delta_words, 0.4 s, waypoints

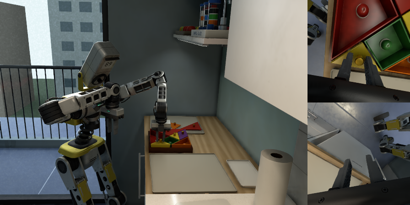R -189 475 1153, -1 100 0, -79 -1 61, 31. L 55 626 1399, 0 99 12, 100 0 1, 26. Base. Camera 697, 1 27 96, 100 -2 0

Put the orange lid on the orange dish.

R right 0 L right 14 up 42 away 45 tipnear 1 cw 3 B500500500
